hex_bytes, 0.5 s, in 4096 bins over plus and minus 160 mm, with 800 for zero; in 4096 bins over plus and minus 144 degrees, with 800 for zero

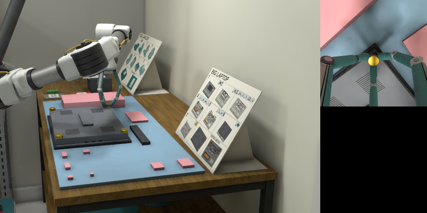R -217 495 1828, 0 100 0, 62 0 -78, 18, tips 0 -15 199, 13 8 199, -13 8 200. Base. Camera 553, 0 27 96, 100 -1 0

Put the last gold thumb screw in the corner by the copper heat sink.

7FA7FC7FC8047FFB72FB68008237EB7DF7DE7EC8297E67EB800800800
